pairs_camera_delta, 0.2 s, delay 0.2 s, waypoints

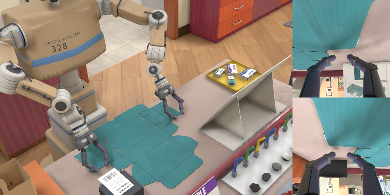R -181 272 1359, 47 88 9, 73 -44 52, 29, tips 0 -23 146, 0 23 147. L 147 77 1594, 47 88 8, 73 -44 52, 29, tips 0 23 146, 0 -22 147. Base. Camera 1846, -5 -80 -60

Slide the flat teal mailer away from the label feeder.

R: position x=+0 y=+5 z=+4 rotation rx=-0.1 ry=+0.1 rz=-0.2 grip=+1 thumb thumb_x=+0 thumb_y=+0 thumb_z=+0 index index_x=+0 index_y=+1 index_z=+0 | L: position x=+0 y=+4 z=+3 rotation rx=+0.1 ry=+0.2 rz=-0.1 grip=+1 thumb thumb_x=+0 thumb_y=+0 thumb_z=+0 index index_x=+0 index_y=-1 index_z=+0 | base forward=+0 left=+1 turn_left=+0.0
